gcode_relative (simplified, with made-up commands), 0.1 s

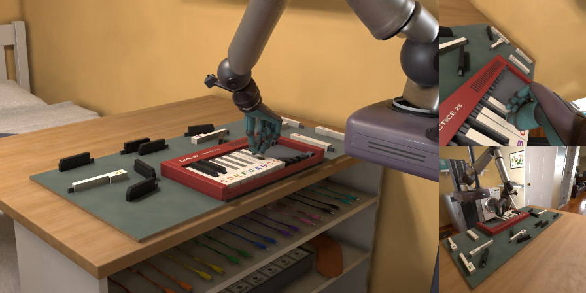R 442 49 63, 0 0 -100, 0 -100 0, 5, tips 15 37 125, 24 55 126, 6 57 125, -10 40 66, -22 39 60. Base. Camera -356 1037 496, 65 -69 -32, -72 -69 3

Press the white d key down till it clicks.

G91 G1 X0.2 Y-0.5 Z-4.4 A0.0 B0.0 C0.0 S0.0
M100 (thumb) 0.0 1.6 0.0
M100 (index) 0.0 -0.9 0.0
M100 (middle) 0.0 -1.3 -0.1
